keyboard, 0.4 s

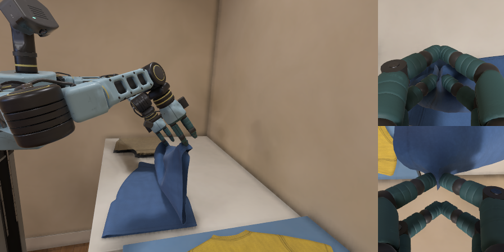R 16 221 679, 55 82 16, -28 0 96, 0, tips 18 -11 128, 19 5 127, -19 5 126, -19 -5 126. L -70 345 996, 54 81 21, 37 0 -93, 0, tips 19 3 130, 19 -5 132, -19 -10 129, -19 7 129. Base. Camera 492, 2 26 97, 100 -7 0

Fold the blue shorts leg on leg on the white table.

R> d36 r3 w12 l1 x1 L> d35 r7 w10 l1
